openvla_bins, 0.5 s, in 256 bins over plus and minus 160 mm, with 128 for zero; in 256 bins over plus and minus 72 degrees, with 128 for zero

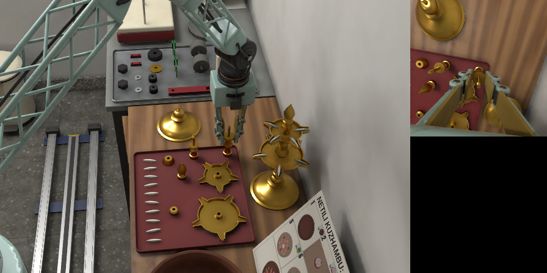R 74 -4 1617, -2 68 73, 99 -10 12, 32. Camera 1283, 2 -68 -74

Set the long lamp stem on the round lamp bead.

117 93 104 128 120 120 0
